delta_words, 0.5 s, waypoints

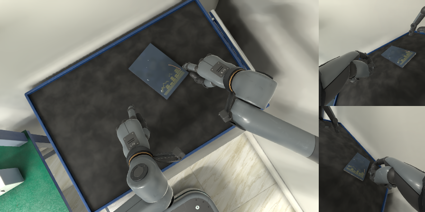R 127 834 213, -3 100 5, -71 -6 70, 0, tips 35 77 94, 30 110 121, 6 40 65, -13 38 60. L -57 841 70, 10 98 19, 57 11 -82, 0, tips 35 -78 94, 30 -110 121, 6 -40 65, -13 -38 59. Camera 1926, 0 99 16, 100 0 0

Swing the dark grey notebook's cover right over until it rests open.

R left 29 down 83 away 27 tipaway 1 ccw 5 tipleft 1t501500500i500499500m500500501r500499501 L right 56 down 83 away 64 tipaway 5 ccw 1 tipright 3t500500500i500501500m500500500r500500500
